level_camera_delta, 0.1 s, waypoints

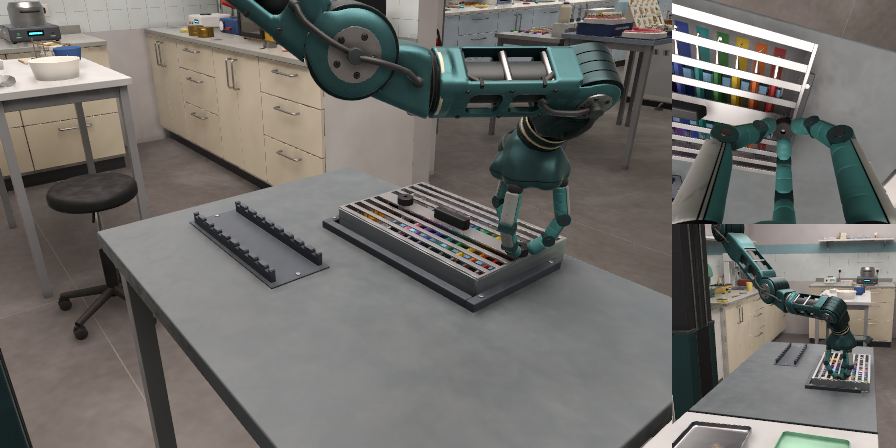R 247 348 688, 0 100 0, 33 0 -94, 19, tips 0 -19 152, 16 9 152, -14 8 152. Base. Camera 402, -1 42 91, 100 2 0

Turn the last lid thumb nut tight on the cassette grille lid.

R500499500500539499486t500524488i473484481m526486482 B500500500
